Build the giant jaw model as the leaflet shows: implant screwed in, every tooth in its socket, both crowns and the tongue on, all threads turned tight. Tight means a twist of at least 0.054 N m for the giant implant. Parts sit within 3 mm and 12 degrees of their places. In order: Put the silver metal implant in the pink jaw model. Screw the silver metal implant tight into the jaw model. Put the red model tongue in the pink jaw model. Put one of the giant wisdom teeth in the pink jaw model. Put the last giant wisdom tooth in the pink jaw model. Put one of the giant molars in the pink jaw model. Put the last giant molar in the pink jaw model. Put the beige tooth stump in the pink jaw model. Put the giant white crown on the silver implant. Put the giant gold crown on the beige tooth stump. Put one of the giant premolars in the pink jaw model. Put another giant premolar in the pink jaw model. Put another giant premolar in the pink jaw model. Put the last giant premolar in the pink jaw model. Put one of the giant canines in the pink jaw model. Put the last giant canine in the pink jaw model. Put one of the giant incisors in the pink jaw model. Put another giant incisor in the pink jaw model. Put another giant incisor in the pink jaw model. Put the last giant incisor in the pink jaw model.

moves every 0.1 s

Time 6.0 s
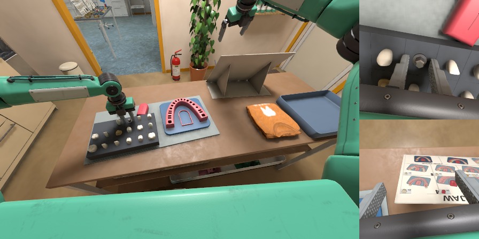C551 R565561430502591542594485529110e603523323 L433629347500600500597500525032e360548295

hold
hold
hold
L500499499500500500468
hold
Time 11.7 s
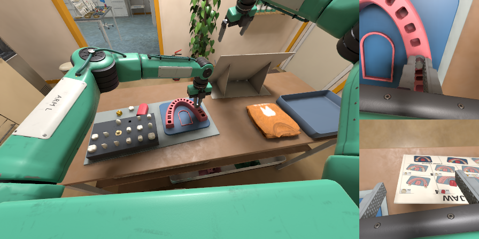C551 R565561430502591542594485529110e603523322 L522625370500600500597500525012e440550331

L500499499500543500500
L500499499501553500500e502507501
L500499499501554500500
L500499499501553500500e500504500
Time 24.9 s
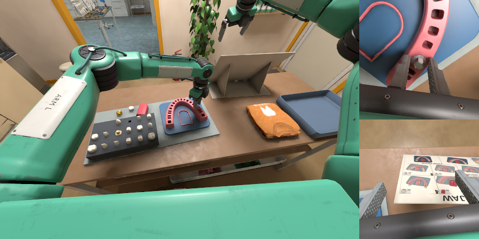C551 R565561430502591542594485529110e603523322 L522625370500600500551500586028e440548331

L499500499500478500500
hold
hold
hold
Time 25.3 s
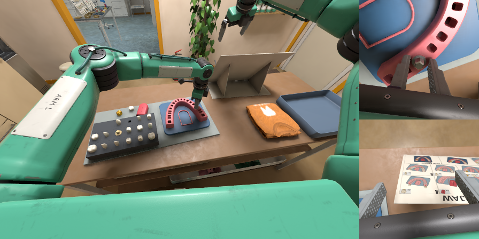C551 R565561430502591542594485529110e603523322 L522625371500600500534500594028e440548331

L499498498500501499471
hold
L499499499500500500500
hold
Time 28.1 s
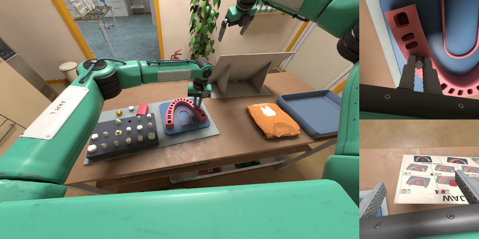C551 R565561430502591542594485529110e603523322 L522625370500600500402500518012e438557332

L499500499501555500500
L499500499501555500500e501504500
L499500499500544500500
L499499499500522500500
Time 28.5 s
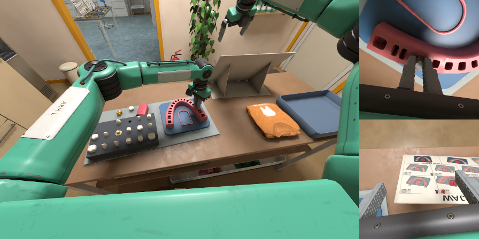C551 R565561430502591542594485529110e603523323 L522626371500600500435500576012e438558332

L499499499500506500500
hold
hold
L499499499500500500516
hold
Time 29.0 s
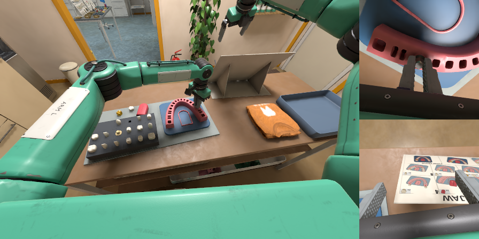C551 R565561430502591542594485529110e603523322 L522626370500600500437500577013e438559332

hold
hold
L499499499500488500500
L499499499500467500500
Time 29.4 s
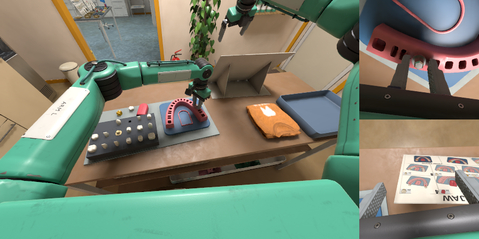C551 R565561430502591542594485529110e603523322 L522626370500600500432500573028e438559332

L499499499500451500500e503498500
L499499499500445500500
L500499499500445500500
L500499499500444500500e503501500
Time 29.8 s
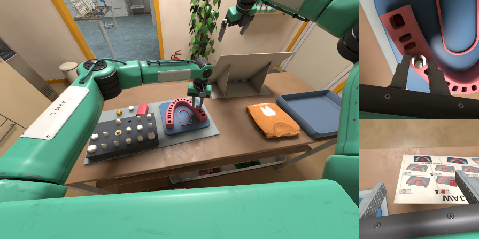C551 R565561430502591542594485529110e603523322 L522626371500600500400500508028e438558332

L499499499500444500500
L499499499500444500500e503498500
L499500498500445500500
L499498499500445500500e503498500
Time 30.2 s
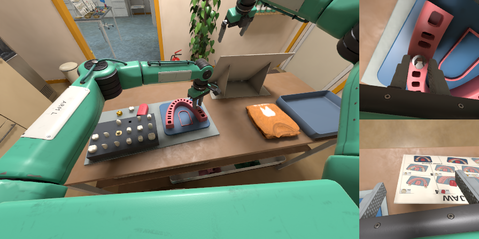C551 R565562430502591542594485529110e603523322 L522626370500600500426500433028e439558332

L499499499500445499500
L499499499500444499500e502497500
L499499499500445500500
L499498499499445500500
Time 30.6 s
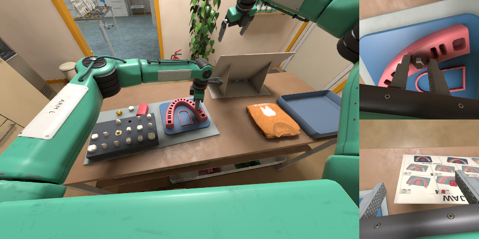C551 R565561430502591542594485529110e603523322 L522626370500600500497500400028e439555332

L499498499499445500500e504498500
L499499499500445500500
L499499499500444500500e504496500
L499500498500444499500
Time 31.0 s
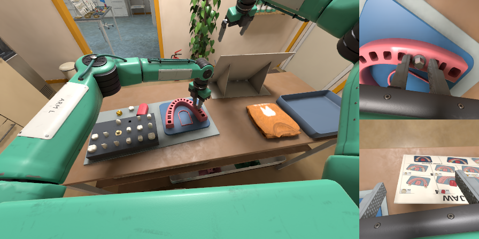C551 R565561430502591542594485529110e603523322 L522626370500600500570500428028e439554332

L499499499500444499500
L499499499500445500500e502497499
L499499499500445500500
L500498499500445500500e503496499
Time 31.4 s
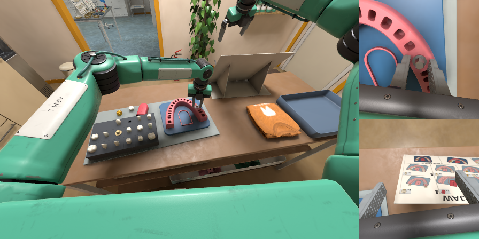C551 R565561430502591542594485529110e603523322 L522626370500600500600500501028e439552331

L499499499499445499500
L499499499500445499500e503497500
L499499499500444500500
L500498499500444500500e504495499
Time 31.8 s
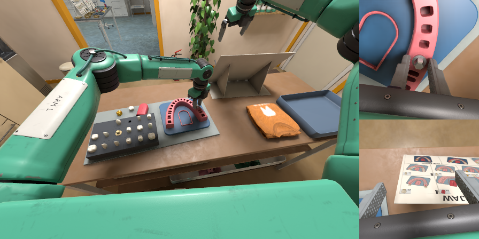C551 R565561430502591542594485529110e603523322 L522626370500600500569500573028e440550331

L499499499500457499500
L499499499500479499500
L499499498500494500500
hold
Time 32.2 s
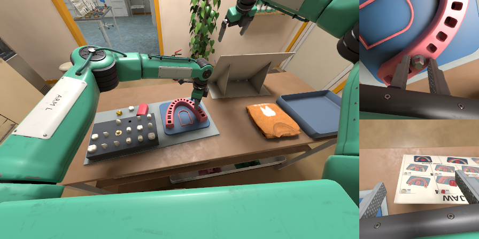C551 R565561430502591542594485529110e603523322 L522626370500600500535500594028e440549331

hold
L499499499500500500471
hold
hold
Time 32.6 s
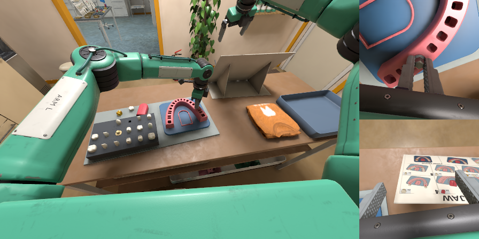C551 R565561430502591542594485529110e603523322 L522626370500600500535500594013e440549331

hold
L499500499500512500500
L499500499500534500500e501504500
L499500499500550500500
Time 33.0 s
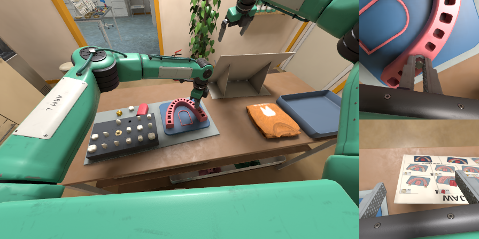C551 R565561430502591542594485529110e603523322 L522626370500600500554500584012e440549331

L499500499501555500500
L499500499501555500500e499509501
L499500499500555500500
L499500499500555500500e500505500
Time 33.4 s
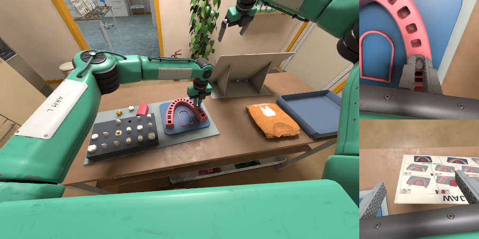C551 R565561430502591542594485529110e603523322 L522626370500600500598500519012e439552331

L499500499500555500500
L499500499501555500500
L499500499501556500500e502506501
L499500499501555500500
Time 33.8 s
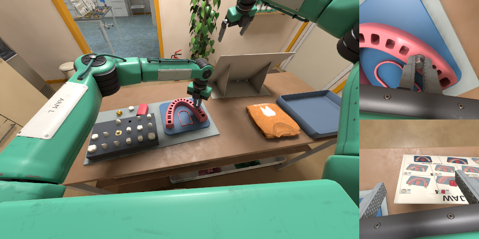C551 R565561430502591542594485529110e603523322 L522626370500600500582500443012e439554332

L499500499500555500500
L499500499500555500500e501505500
L499500499501555500500
L499500499501555500500
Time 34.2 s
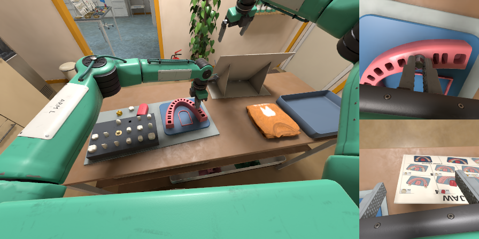C551 R565561430502591542594485529110e603523322 L522626370500600500516500401012e439555332

L499500499501555500500e503506501
L499500499501556500500
L499500499501556500500
L499500499501546500500e501503500
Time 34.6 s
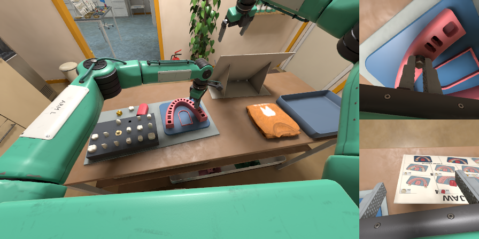C551 R565561430502591542594485529110e603523322 L522626370500600500440500420012e438557332

L499499499501530500500
L499499499500519500500
L499499499500514500500
L499499499500513500500
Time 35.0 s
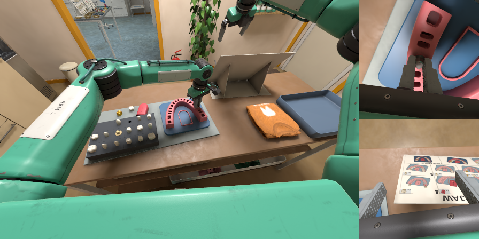C551 R565561430502591542594485529110e603523322 L522626370500600500416500445012e438557332

L499499499501514500500
L499499499501514500500
L499499499500514500500
L499499499500512500500
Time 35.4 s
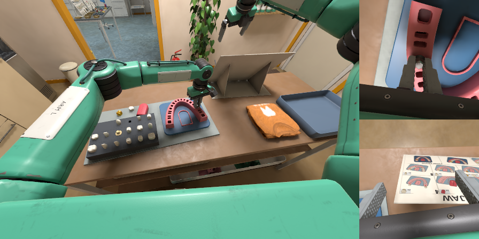C551 R565561430502591542594485529110e603523322 L522626370500600500407500463012e438558332

L499499499500508500500
L499499499500497500500
L499499499500494500500
hold
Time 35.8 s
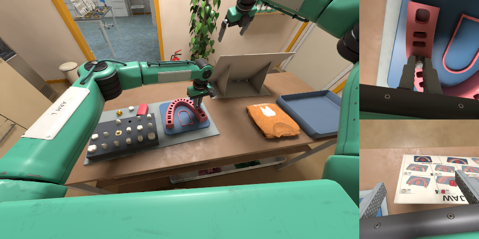C551 R565561430502591542594485529110e603523322 L522626370500600500406500465012e438558332

hold
hold
L499499499500504500500
L499499499500508500500
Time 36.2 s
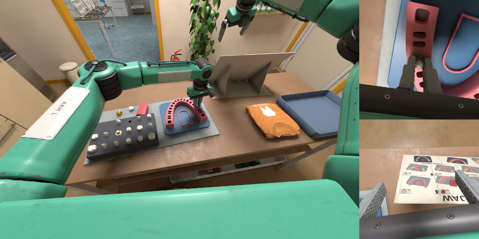C551 R565561430502591542594485529110e603523322 L522626370500600500405500468012e438558332

hold
hold
hold
L499499499500501500540
L499499499500501500540
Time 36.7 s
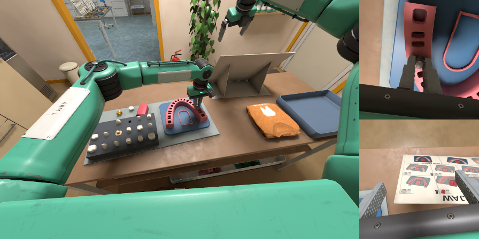C551 R565561430502591542594485529110e603523322 L522626370500600500404500471013e438559332

L499499499500500500540
L499499499501500500534
hold
hold
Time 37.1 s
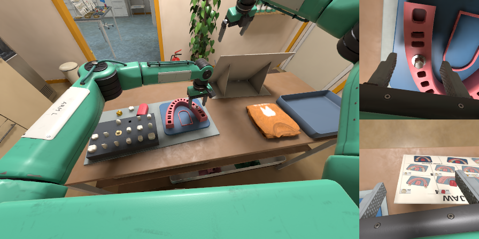C551 R565561430502591542594485529110e603523322 L522626370500600500404500472069e438559332

L496492499
L489479499
L476478499500502499500e479487500
L459489499500504500500
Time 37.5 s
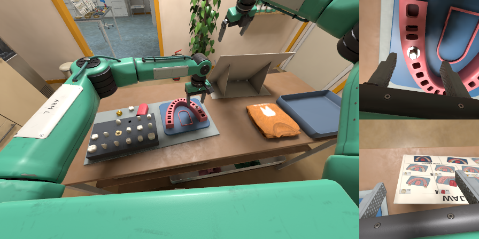C551 R565561430502591542594485529110e603523322 L517621370500600500404500472069e433555332

L448500500500506500500
L444506500499506500500
L445507500499506500500e453504491
L445507500500506500500e455501489
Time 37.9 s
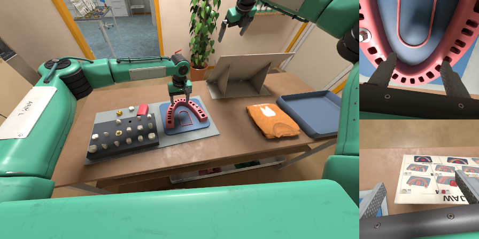C551 R565562430502591542594485529110e603523322 L495622371500600500402500481069e413556329

L446506500500506500500e457501487
L445506500500507500500
L445507500500507500500
L445508500500506500500
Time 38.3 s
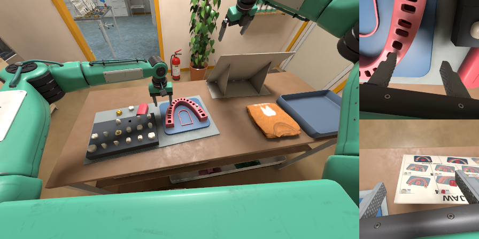C551 R565560430502591542594485529110e603523322 L473624371501600500400501491069e394556322

L445507500500506501500e462503480
L445506500500506501500e466501480
L451506500500505500500e469502480
L459506500500504500500
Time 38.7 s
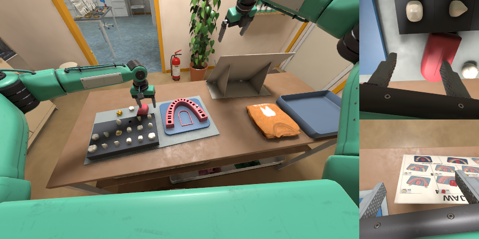C551 R565561430502591542594485529110e604523323 L451629371501600500400501499069e379558314

L472503500
L487501500
hold
hold
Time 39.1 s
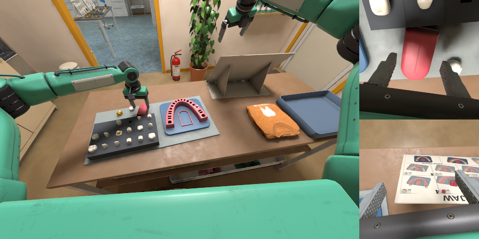C551 R565562430502591542594485529110e604523323 L443630372500600500400500501069e374559310

hold
hold
L501509499
L501518498
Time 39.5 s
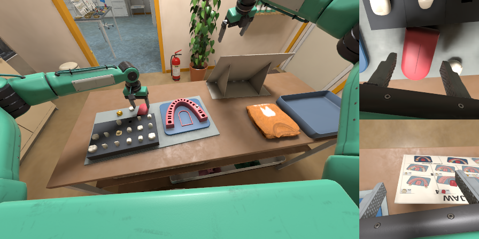C551 R565561430502591542594485529110e604523323 L443631372500600500400500501069e375559311

L501520498
L501514499
L501508499
hold
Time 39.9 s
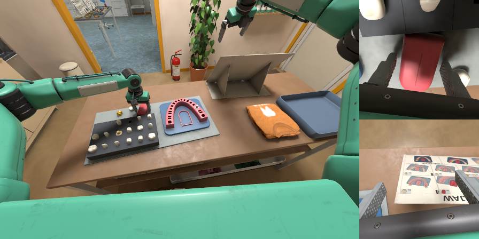C551 R565562430502591542594485529110e604523322 L444638371500600500400500501069e375563311

L500499499
hold
L500499499500500500460
L500499499500500500460
L500499499500500500460
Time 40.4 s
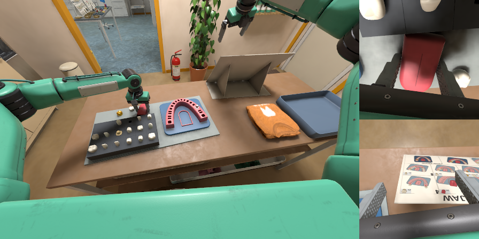C551 R565561430502591542594485529110e604523322 L444638371500600500400500501053e375563311

L500499499500500500490
L500496499500500500490
L500482499500500500490
L502467498500499500500e501484500
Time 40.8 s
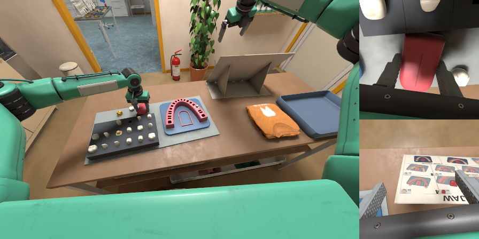C551 R565562430502591542594485529110e604523322 L444635371500600500400500501053e375562311

L513459496500497500500e506479504
L527462492500495500500e515481510
L543474489500494500500
L552489488500494500500
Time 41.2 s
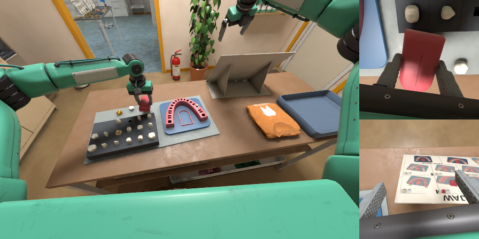C551 R565560430502591542594485529110e603523323 L454620369500600500400500494053e380553314

L557497487500494500500
L557499486500493500500e540498522
L556498486500493500500
L556498486500494499500
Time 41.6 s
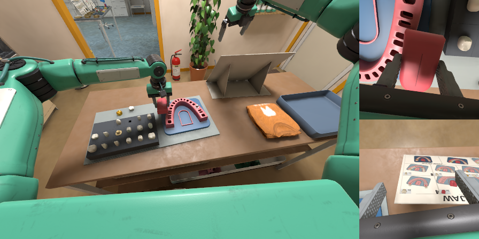C551 R565561430502591542594485529110e603523322 L478620364500600500401500484053e395552323

L556499486500494499500
L555498487500494499500e546500515
L547498488500495500500
L536498490500496500500
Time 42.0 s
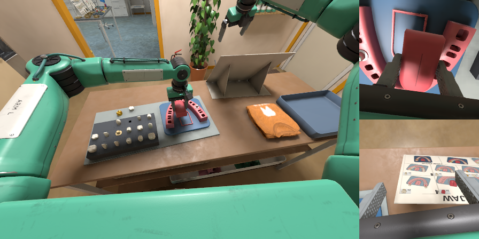C551 R565561430502591542594485529110e603523322 L500620359500600500403500476053e413553329

L519499494
hold
hold
hold
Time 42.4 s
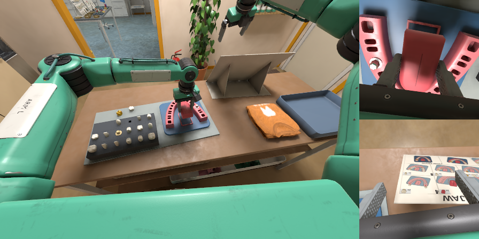C551 R565561430502591542594485529110e603523322 L506620358500600500403500474053e417553330

L499508499
L499519499
L499525498
L499523499
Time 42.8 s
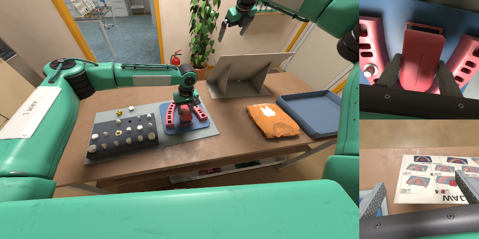C551 R565561430502591542594485529110e603523322 L505627358500600500403500475053e418557330

L499518499e503510501
L499513499e502505500
L499508499
L500506499
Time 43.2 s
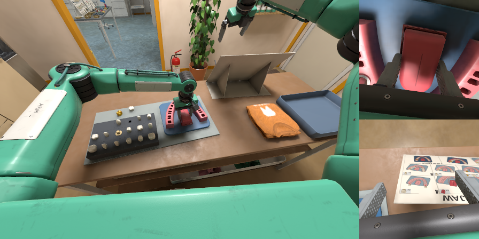C551 R565561430502591542594485529110e603523322 L505633357500600500403500475053e418560330

hold
L499500499
L499500499
hold
L499500499500500500510
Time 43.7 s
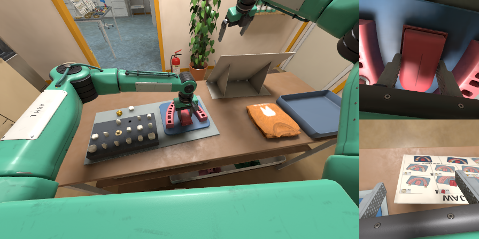C551 R565561430502591542594485529110e603523323 L506634358500600500403500475053e418560330

L499500499500500500509
hold
hold
L499496498
L498485498
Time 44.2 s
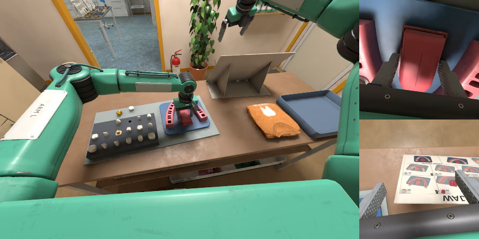C551 R565561430502591542594485529110e603523322 L505634357500600500403500475062e418560330

L494473497500498500500
L481475492500486500500
L467484486500474500500
L459491484500467499500e462490489
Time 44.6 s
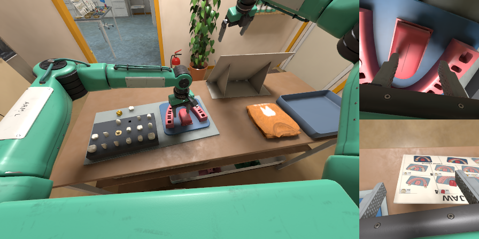C551 R565561430502591542594485529110e603523322 L498625355500600500410500457062e410555328

L459492484500466499500e462490487
L460493483499466500500
L460493483499467500500
L459494484499466500500
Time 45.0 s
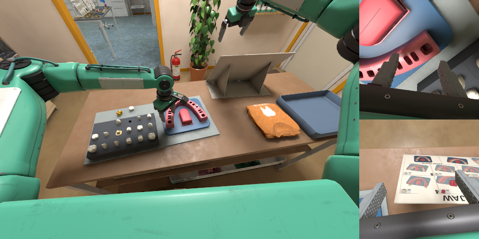C551 R565561430502591542594485529110e603523322 L482622348501600500441501419062e393552322

L459495484499466500500
L460497483499467500500
L459499483500467500500e465497476
L459500483500466500500
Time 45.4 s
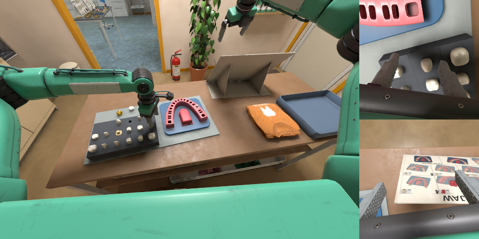C551 R565561430502591542594485529110e603523323 L465621341501600501486501401062e377551312

L461499484499468500500
L466500486499475501500
L472499489499484501500
L484499493500492500500
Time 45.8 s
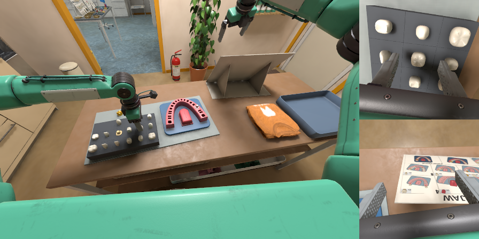C551 R565561430502591542594485529110e604523323 L450622336500600500523500403062e365552302

hold
hold
hold
hold
